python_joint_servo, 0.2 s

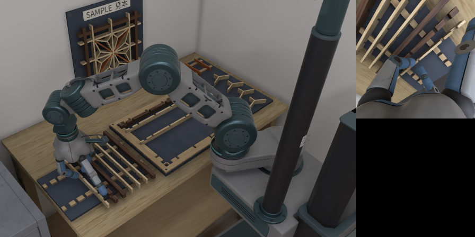R joints -66 11 42 82 8 60 -48, 403 494 852, 1 -10 -99, -11 99 -11, 11, tips 0 -14 157, 129 0 133, 0 16 158, -129 0 133. Torso joints 558. Base. Camera -408 785 1759, 59 -49 -64, -60 -80 5
arm.servo_j([-1.155, 0.197, 0.731, 1.431, 0.141, 1.055, -0.843])
arm.gripper.move(0.011)
arm.move_thumb(0.000, -0.014, 0.157)
arm.move_index(0.129, 0.000, 0.133)
arm.move_middle(0.000, 0.016, 0.158)
arm.move_ring(-0.129, 0.000, 0.133)
torso.move(0.558)
base.move(0.000, 0.000, 0.000)

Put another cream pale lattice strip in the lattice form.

arm.servo_j([-1.154, 0.196, 0.744, 1.427, 0.139, 1.045, -0.839])
arm.move_index(0.128, 0.000, 0.133)
arm.move_ring(-0.128, 0.000, 0.133)
